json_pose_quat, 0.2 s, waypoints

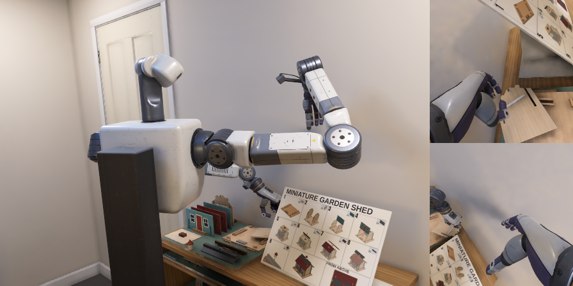R 395 -441 510, 0 0 -100, 100 0 0, 96, tips 15 -12 123, 21 106 124, 4 106 125, -13 107 122, -28 104 102. L 505 -259 100, -1 -2 -100, -10 99 -2, 9, tips 17 -30 106, 18 -64 108, 7 -43 74, -10 -40 66, -21 -39 59. Base. Camera -943 -630 668, 91 39 -15, 38 -92 -7
{"right": {"position": [0.395, -0.441, 0.510], "rotation": [0.000, 0.707, 0.707, 0.000], "gripper": 0.096, "thumb": [0.015, -0.012, 0.123], "index": [0.021, 0.106, 0.124], "middle": [0.004, 0.106, 0.125], "ring": [-0.013, 0.107, 0.122], "little": [-0.028, 0.104, 0.102]}, "left": {"position": [0.505, -0.259, 0.100], "rotation": [0.004, 0.050, -0.999, 0.012], "gripper": 0.009, "thumb": [0.017, -0.030, 0.106], "index": [0.018, -0.064, 0.108], "middle": [0.007, -0.043, 0.074], "ring": [-0.010, -0.040, 0.066], "little": [-0.021, -0.039, 0.059]}, "base": [0.000, 0.000, 0.000]}

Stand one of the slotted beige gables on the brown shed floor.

{"right": {"position": [0.396, -0.441, 0.510]}, "left": {"position": [0.505, -0.260, 0.088], "rotation": [0.003, 0.050, -0.999, 0.013], "index": [0.018, -0.063, 0.108], "middle": [0.007, -0.043, 0.073], "little": [-0.022, -0.040, 0.058]}}
